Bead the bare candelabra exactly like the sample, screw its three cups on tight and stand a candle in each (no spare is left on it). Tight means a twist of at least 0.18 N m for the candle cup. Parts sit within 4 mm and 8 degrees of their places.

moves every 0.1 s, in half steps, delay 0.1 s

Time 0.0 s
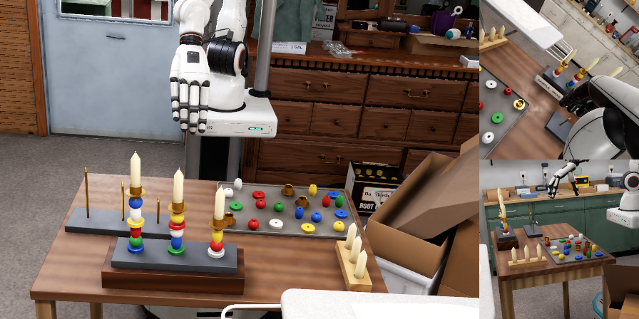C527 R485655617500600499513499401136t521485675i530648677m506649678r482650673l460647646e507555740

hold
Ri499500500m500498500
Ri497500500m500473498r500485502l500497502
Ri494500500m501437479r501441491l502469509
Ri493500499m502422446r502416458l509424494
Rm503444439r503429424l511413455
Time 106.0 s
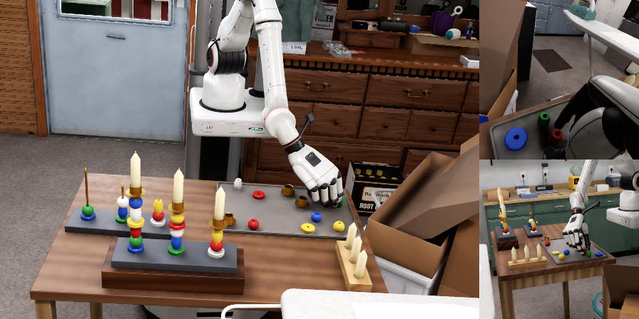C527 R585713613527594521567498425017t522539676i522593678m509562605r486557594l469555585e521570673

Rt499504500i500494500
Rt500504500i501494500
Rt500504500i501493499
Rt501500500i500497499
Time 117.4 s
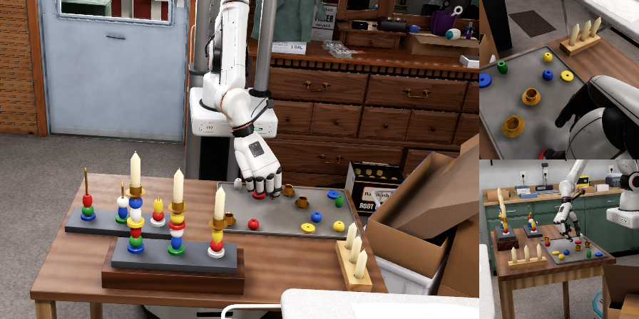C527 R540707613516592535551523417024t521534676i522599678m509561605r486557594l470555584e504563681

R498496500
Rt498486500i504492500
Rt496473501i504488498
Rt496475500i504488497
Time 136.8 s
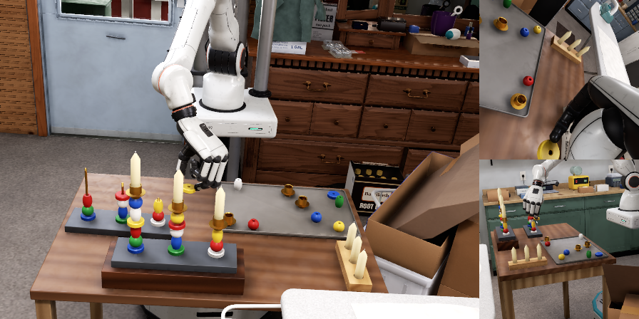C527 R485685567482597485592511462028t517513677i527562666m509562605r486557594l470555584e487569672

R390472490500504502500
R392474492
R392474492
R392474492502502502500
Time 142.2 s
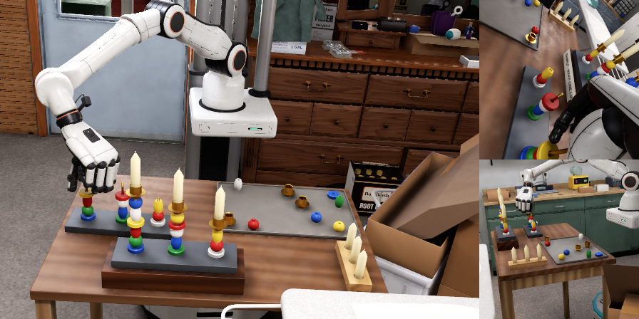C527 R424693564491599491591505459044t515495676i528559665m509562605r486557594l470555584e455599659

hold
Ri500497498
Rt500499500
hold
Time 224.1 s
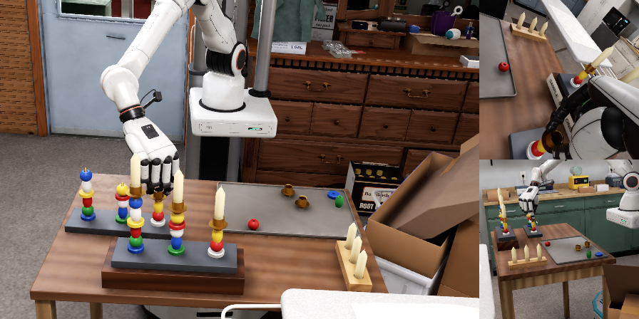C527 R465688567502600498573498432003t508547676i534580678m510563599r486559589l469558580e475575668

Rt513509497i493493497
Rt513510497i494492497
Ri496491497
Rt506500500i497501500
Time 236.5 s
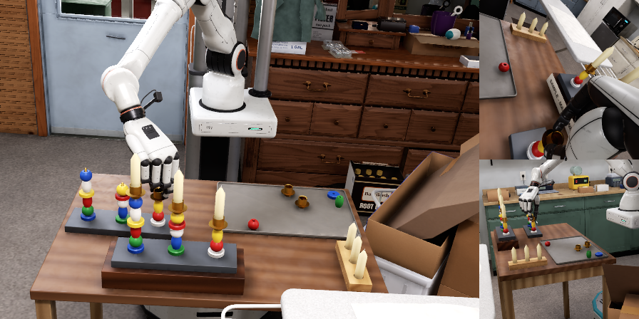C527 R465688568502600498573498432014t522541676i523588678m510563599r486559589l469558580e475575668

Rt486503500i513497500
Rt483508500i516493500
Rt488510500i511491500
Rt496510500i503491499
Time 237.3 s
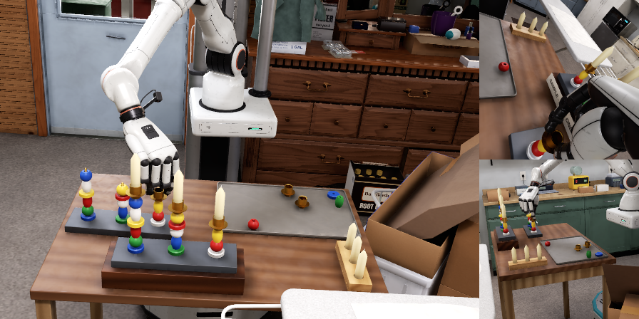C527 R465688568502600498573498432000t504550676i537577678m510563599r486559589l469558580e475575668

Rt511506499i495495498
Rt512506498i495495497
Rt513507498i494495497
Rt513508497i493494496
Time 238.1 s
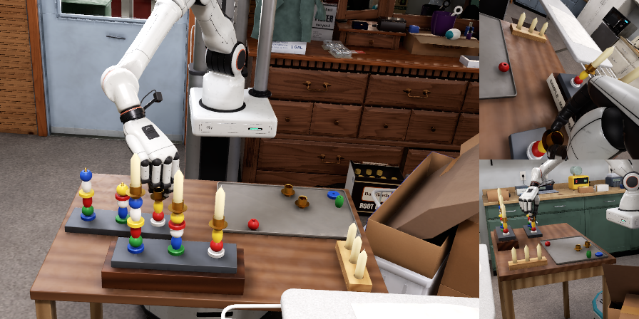C527 R465688567502600498573497432009t519543676i525585678m510563599r486559589l469558580e475575668

Rt501496500i498505500
Rt500495500i500505500
Rt495497500i504503500
Rt489501500i511499500
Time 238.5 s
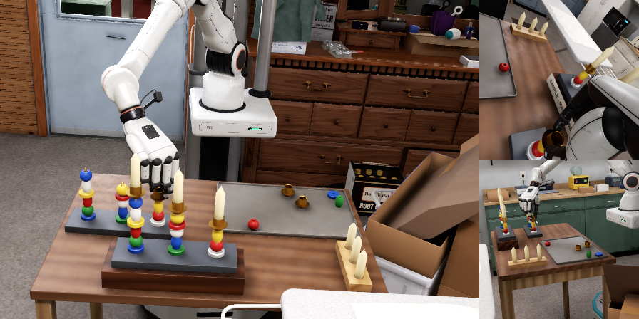C527 R465688568502600498573498432015t521539676i523590678m510563599r486559589l469558580e475575668

Rt483507500i515494500
Rt485509500i514492500
Rt493510499i507491499
Rt502510499i499490498
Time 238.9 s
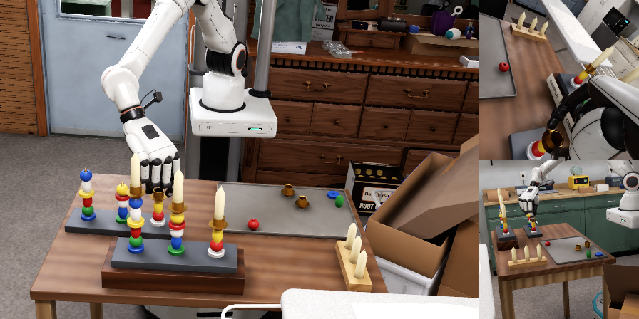C527 R465688567502600498573498432006t503546677i540584678m510563599r486559589l469558580e475575668

Rt508511499i494489497
Rt510508500i494492498
Rt510507499
Rt511507499i496495498
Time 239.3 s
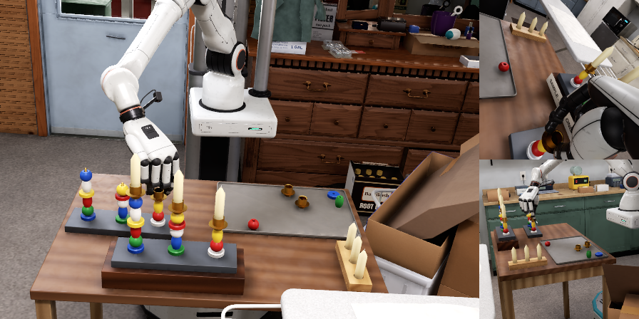C527 R465688568502600498573498432000t505550677i537578677m510563599r486559589l469558580e475575668

Rt511507498i495495497
Rt512507498i494495497
Rt513508498i493495497
Rt514509497i493494497
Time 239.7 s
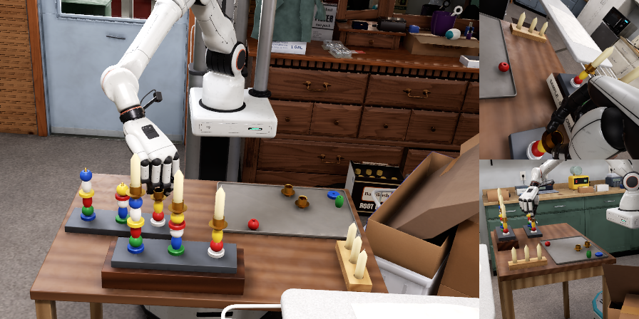C527 R465688567502600498573498432006t511545677i531582678m510563599r486559589l469558580e475576668

Rt513510497i493493497
Rt511511497i495491497
Rt505500499i496501500
Rt502498499i498503500
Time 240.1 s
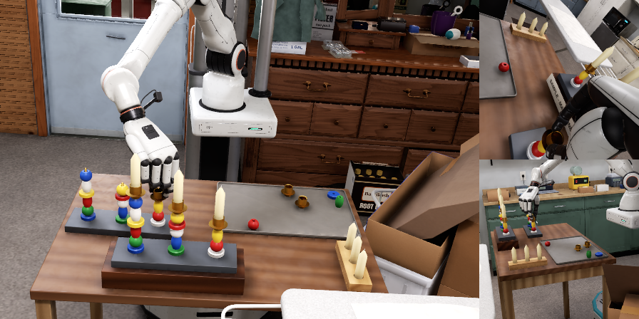C527 R465688567502600498573498432009t521543677i523585678m510563599r486559589l469558580e475575668

Rt500495500i499505500
Rt497497500i502504500
Rt491499500i508501500
Rt485504500i515496500
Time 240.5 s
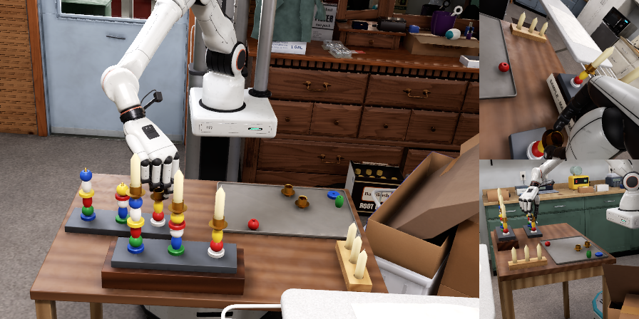C527 R465688567502600498573498432016t518539676i525590678m510563599r486559589l469558580e475575668

Rt484508500i516492500
Rt489510500i510491500
Rt498510500i501491499
Rt506511499i495489497
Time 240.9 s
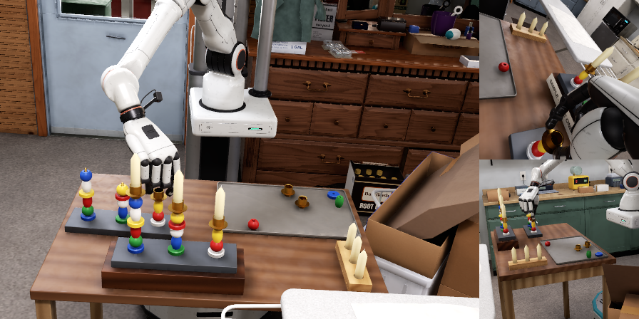C527 R465688567502600498573498432003t502548676i541582678m510563599r486559589l469558580e475575668

Rt510511499i494489497
Rt510507499i496494498
Rt510506499i495495498
Rt511506498
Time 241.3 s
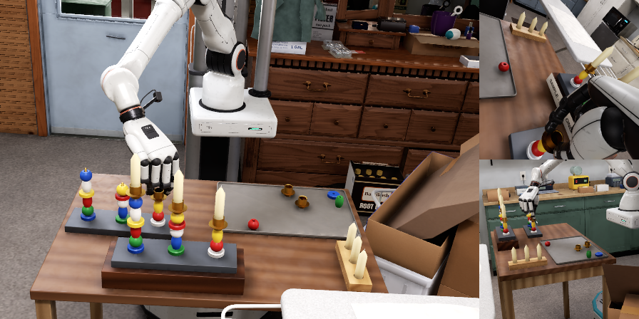C527 R465688567502600498573498432000t505550677i537577678m510563599r486559589l469558580e475575668

Rt512506498i494495497
Rt513507498i494495497
Rt514508498i493494497
Rt513510497i493493497
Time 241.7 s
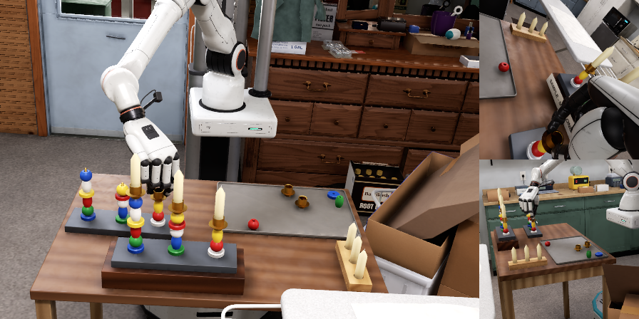C527 R465688567502600498573497432007t512545677i530583678m510563599r486559589l469558580e475576668

Rt512511497i494492497
hold
Rt503499500i497502500
Rt501496500i499505500
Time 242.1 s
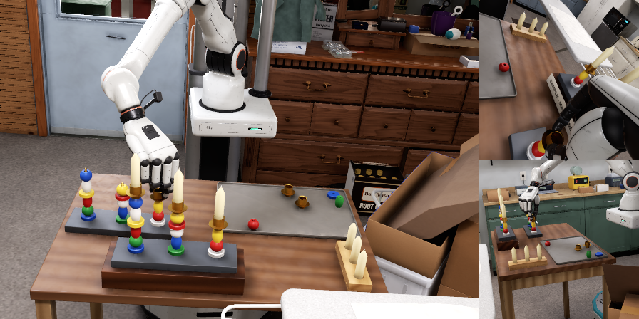C527 R465688568502600498573498432010t521543677i523586678m510563599r486559589l469558580e475575668

Rt499495500i500505500
Rt494498499i506503499
Rt487502499i512498500
Rt483507499i516493500
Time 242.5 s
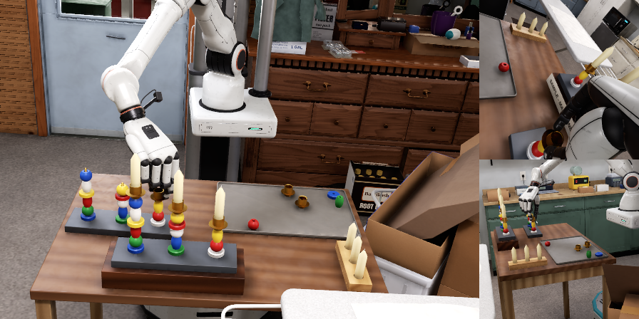C527 R465688567502600498573498432016t518539676i526590678m510563599r486559589l469558580e475575668

Rt486509500i513492500
Rt495509500i505491499
Rt504511500i498490498
Rt509511499i494488497
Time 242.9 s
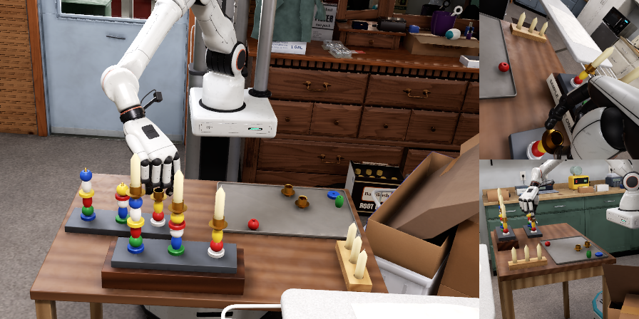C527 R465688567502600498573498432001t503549676i540580677m510563599r486559589l469558580e475575668

Rt510508499i494492498
Rt510507499i495495498
R502500502t510506499i495495498
Rt512507499i495495498
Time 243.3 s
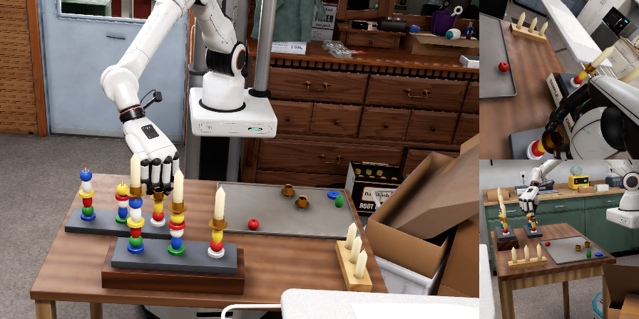C527 R465688567502600498573498432001t506549676i536579678m510563599r486559589l469558580e475575668

Rt513507498i494495497
Rt513508498i493495497
Rt513509497i493494497
Rt512510497i494492497
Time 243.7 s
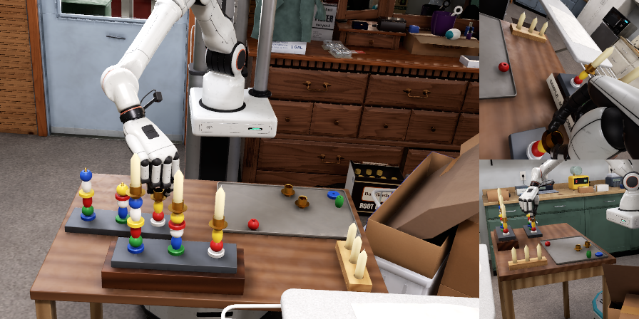C527 R465688567502600498573498432007t513545677i529583678m510563599r486559589l469558580e475576668

Rt511511497i496491497
Rt504500499i496502500
Rt501497499i498504500
Rt500496499i499505500
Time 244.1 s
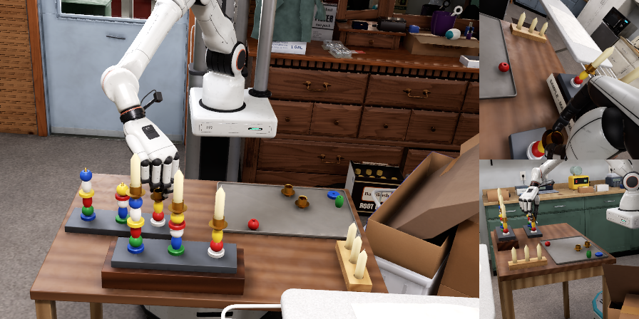C527 R465688568502600498573498432011t521543677i522586678m510563599r486559589l469558580e475576668

Rt496497500i503503500
Rt490500500i510500500
Rt484505500i515495500
Rt484509500i515492500
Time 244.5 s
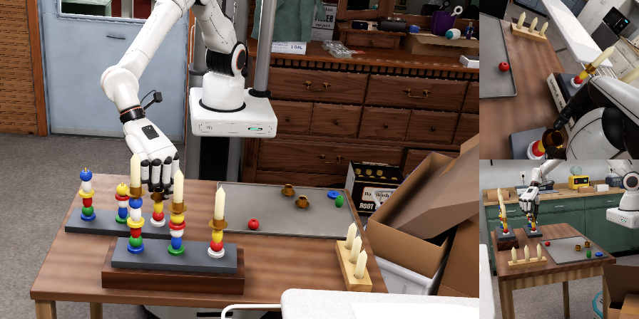C527 R465689568502600498573498432013t511541676i532588678m510563599r486559589l469558580e475576668

Rt491509500i508492499
Rt500510500i500491499
Rt508511499i495489497
Rt509511499i494489497
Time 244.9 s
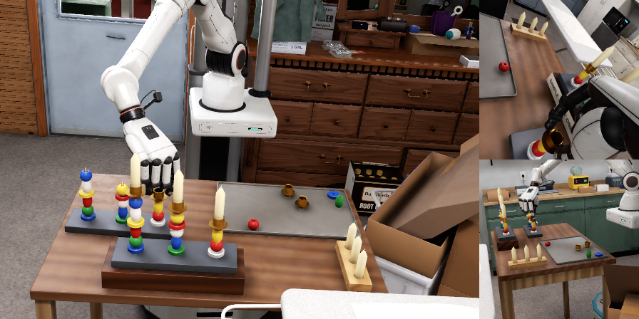C527 R465689568502600498573498432000t503550676i539579677m510563599r486559589l469558580e475576668

Rt510507499i496494498
Rt510506499i495495498
Rt512506499i495495498
Rt512506498i494495497
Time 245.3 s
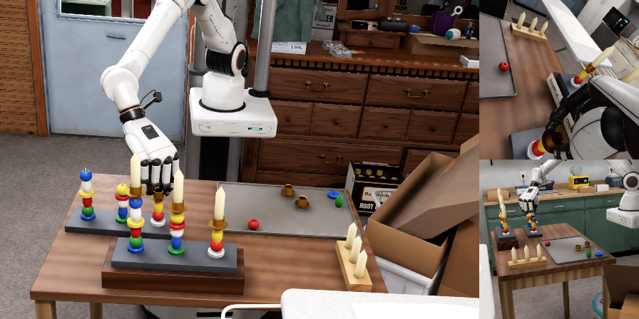C527 R465689568502600498573498432001t506549676i536579678m510563599r486559589l469558580e475576668

Rt513507498i493494497
Rt514508497i493494496
Rt514509497i494492497
Rt512511497i495491497
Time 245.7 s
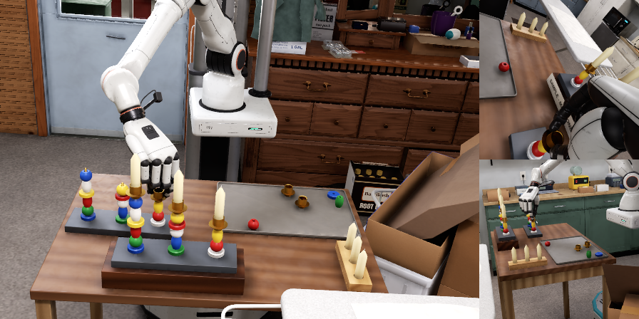C527 R465689568502600498573498432008t516544676i527584678m510563599r486559589l469558580e475576668

hold
Rt502498500i497503500
Rt501495500i499505500
Rt499495500i501505500
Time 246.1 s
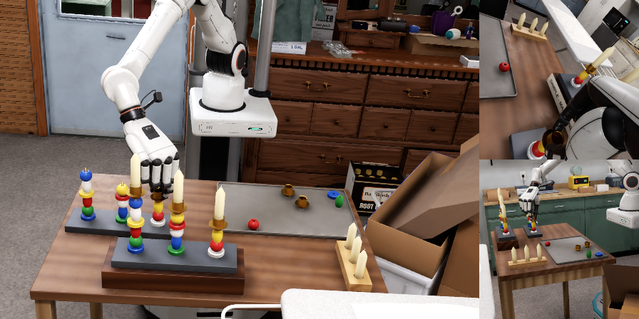C527 R465689568502600498573498432012t521542676i522588678m510563599r486559589l469558580e475576668

Rt493498500i507502500
Rt486503500i513497500
Rt483508500i516493500
Rt487510499i511491499
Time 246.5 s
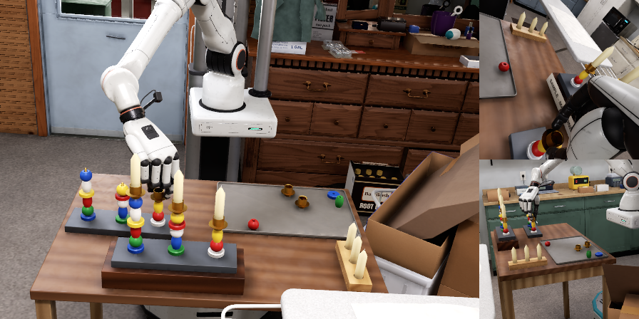C527 R465689568502600498573498432013t511541677i533588678m510563599r486559589l469558580e475576668

Rt496510499i503491499
Rt505511499i497490498
Rt509511499i494489497
Rt510507500i495493498
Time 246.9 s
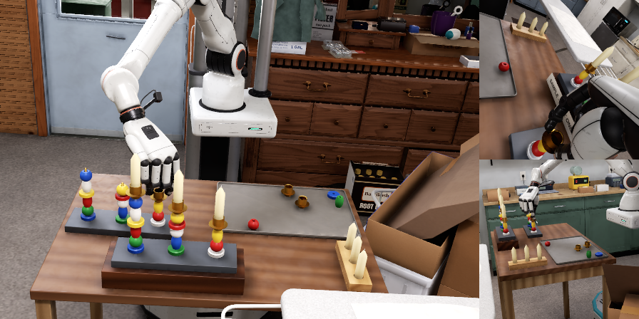C527 R465689568502600498573498432000t504551676i538577677m510563599r486559589l469558580e475576668

Rt510506499
Rt511506499i495495498
Rt512506498i494495497
Rt514506498i494495497
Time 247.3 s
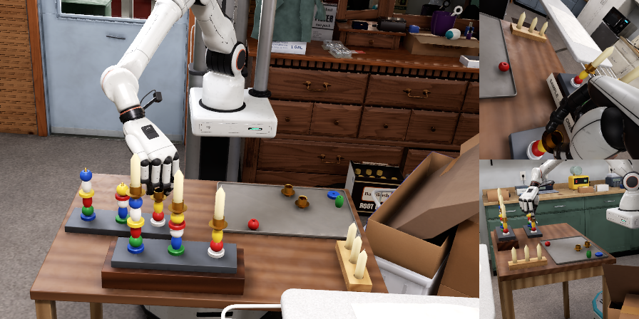C527 R465689568502600498573498432000t506549676i535579678m510563599r486559589l469558580e475576668

Rt515507498i494495497
Rt515508498i493494497
Rt515509498i494493497
Ri495491497
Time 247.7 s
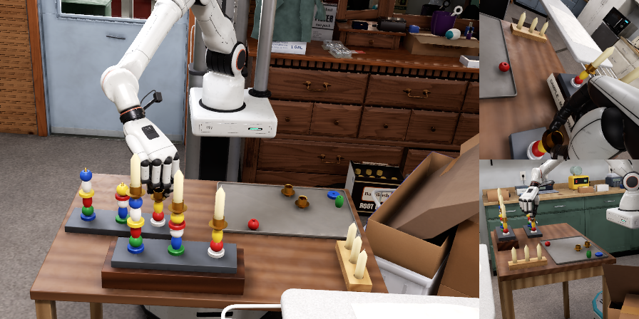C527 R465689568502600498573497432007t512545676i527584678m510563599r486559589l469558580e475576668

Rt509510497i498491497
Rt506504499i498498499
Rt502497500i499504500
Rt501495500i499506500
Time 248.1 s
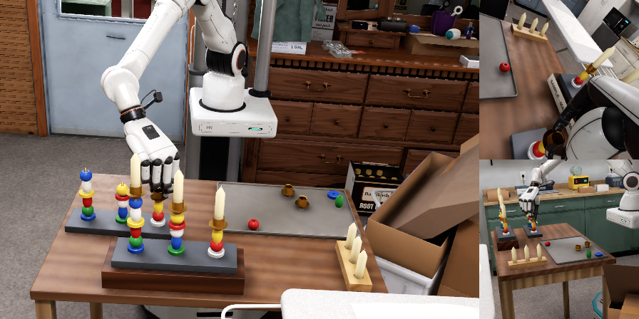C527 R465689568502600498573498432010t520543676i522586678m510563599r486559589l469558580e475576668

hold
hold
Ri500501500
hold
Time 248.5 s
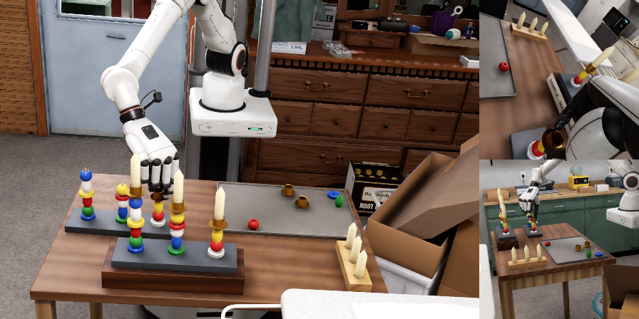C527 R465689568502600498573498432017t521539676i522591678m510563599r486559589l469558580e475576668

Rm500500501r500500501l500499501
Rt500501500i499501500m499500503r500500503l500500502
Ri499502500l500500502
R502494502t500498500i499505500m499500503r499500503l500500502
R502474502m500500503r499499502
R509452505r500499502l501499501
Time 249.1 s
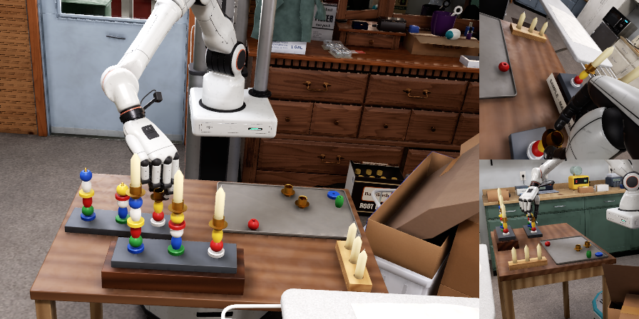C527 R465688568502600498573498432019t521538676i521594678m509563603r486558592l469557582e475575669

R542456519500496500500m500499502l501499501
R577476535500492500500i500501500l501499501
R594500543500490500500l501499501
R596514543500490500500
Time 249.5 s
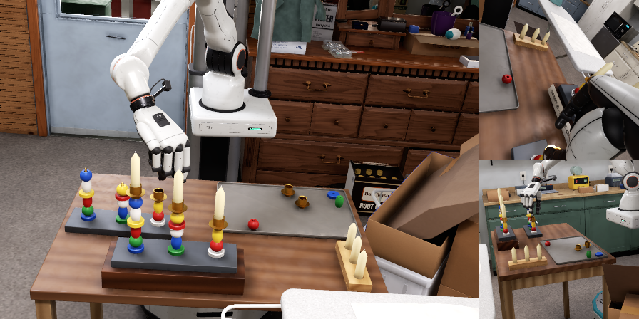C527 R479681574502600498576497435021t521537676i521596678m509562605r486557594l470556584e482568675

R596522543500490498500
R594524543500490498500l500500501
R596524543500490498500
R596522543500490498500
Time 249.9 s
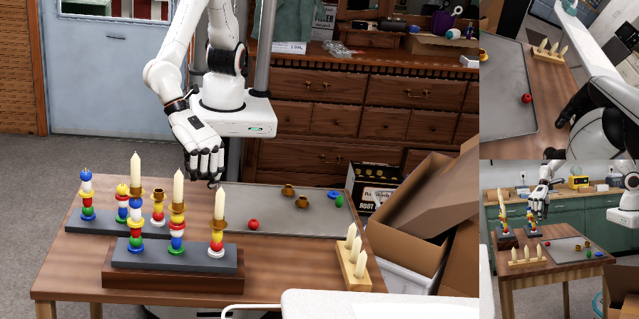C527 R498686581502600498580497440021t521537676i522596678m509562605r486557594l470556584e490564680

R596522543500490498500
R596524543500490498500
R596524543500490498500
R596524543500490498500
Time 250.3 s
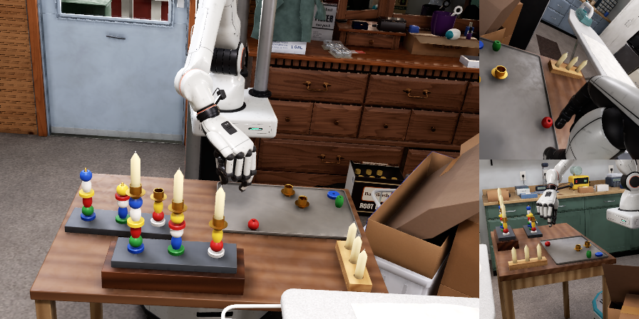C527 R519692590502600499584498446021t521537676i522596678m509562605r486557594l470556585e497562682

R594522543498490498500
R596522543498490498500
R596522543500490498500
R594522543500490498500
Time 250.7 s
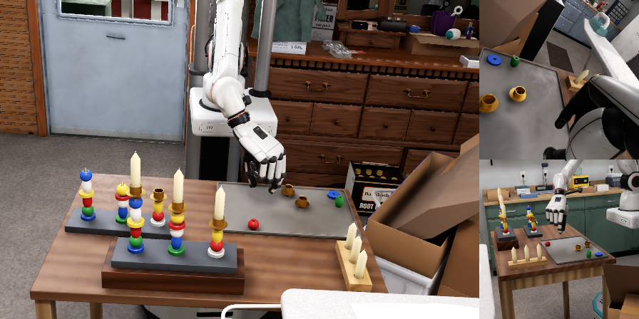C527 R540697599502600499588498453021t521537676i522596678m509562605r486557594l470556585e504561683

R594522543498490498500
R590522540498490498500
R573518532500492498500
R550512522
